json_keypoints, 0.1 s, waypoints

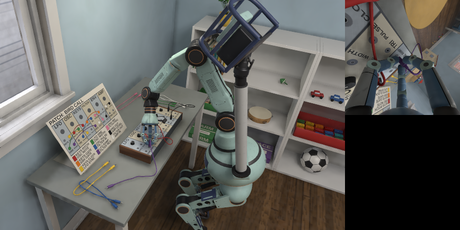R 347 111 826, -11 63 -76, -8 76 64, 11, tips 0 -17 147, 12 2 146, -11 3 146. Base. Camera 166 1193 1787, 6 -81 -58, -99 -12 7
{"arm": {"points": [360.8, 35.0, 918.0, 348.4, 99.4, 816.3, 345.8, 123.0, 836.2], "thumb": [0.0, -17.4, 147.2], "index": [11.6, 2.4, 146.3], "middle": [-10.6, 3.3, 146.3]}, "base": [0.0, 0.0, 0.000]}

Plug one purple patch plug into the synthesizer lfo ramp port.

{"arm": {"points": [361.2, 36.5, 914.3, 347.5, 104.4, 815.8, 345.9, 119.7, 828.5], "thumb": [0.0, -18.2, 147.5], "index": [-4.3, -2.1, 138.1], "middle": [6.6, -1.9, 136.9]}, "base": [-0.4, -0.1, 0.000]}
